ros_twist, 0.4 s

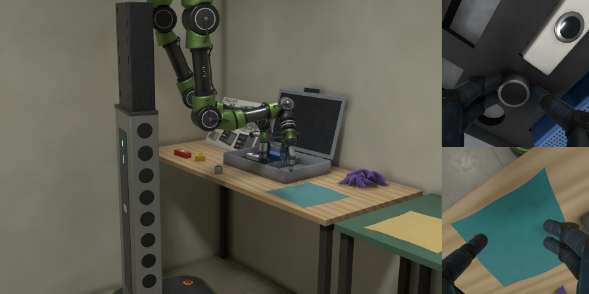R 429 -314 133, 0 1 -100, 26 97 1, 66, tips 0 -42 145, 12 41 147, -12 41 147. L 576 144 40, 0 0 -100, 72 69 0, 31, tips 0 24 145, 12 -24 146, -12 -24 146. Base. Camera -717 -2191 712, 40 89 -23, 91 -41 0

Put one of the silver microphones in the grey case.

right_twist: {linear: {x: 0.000, y: 0.000, z: 0.000}, angular: {x: 0.00, y: 0.00, z: 0.00}}
right_gripper: {position: 0.066}
right_thumb: {thumb_x: 0.000, thumb_y: 0.000, thumb_z: 0.000}
right_index: {index_x: 0.000, index_y: 0.000, index_z: 0.000}
right_middle: {middle_x: 0.000, middle_y: 0.000, middle_z: 0.000}
left_twist: {linear: {x: -0.026, y: -0.002, z: 0.106}, angular: {x: 0.00, y: 0.00, z: -0.05}}
left_gripper: {position: 0.058}
left_thumb: {thumb_x: 0.000, thumb_y: 0.039, thumb_z: 0.001}
left_index: {index_x: 0.000, index_y: -0.037, index_z: 0.001}
left_middle: {middle_x: 0.000, middle_y: -0.034, middle_z: 0.001}
cmd_vel: {linear: {x: 0.000, y: 0.000}, angular: {z: 0.000}}
